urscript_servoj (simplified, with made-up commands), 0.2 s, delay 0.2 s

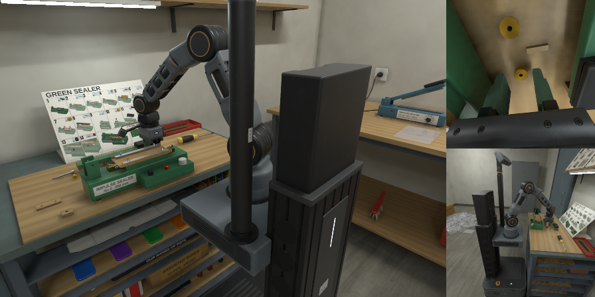R joints -18 19 113 1 47 -70, 451 127 50, 0 1 -100, 100 -4 0, 36. Torso joints 430. Base. Camera -452 576 467, 68 -62 -39, -68 -74 -2
servoj([-0.3097, 0.3339, 1.9740, 0.0090, 0.8288, -1.2300])
rq_move(157)
set_torso([0.430])
set_base([0.000, 0.000, 0.0000])

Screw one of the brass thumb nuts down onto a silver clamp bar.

servoj([-0.3081, 0.3818, 1.9934, 0.0093, 0.7607, -1.2322])
rq_move(138)
